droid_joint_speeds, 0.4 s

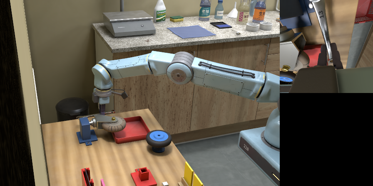R joints 33 76 -12 33 -8 81 -69, 655 -429 62, 8 0 -100, 7 -100 0, 12. Torso joints 546. Base. Camera 904 829 795, -28 -85 -45, -95 31 2

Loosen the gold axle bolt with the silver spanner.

[-0.08, -0.53, 0.00, 0.82, 0.11, -0.36, 0.19, 1.00, 0.000, 0.000, 0.000, 0.000]
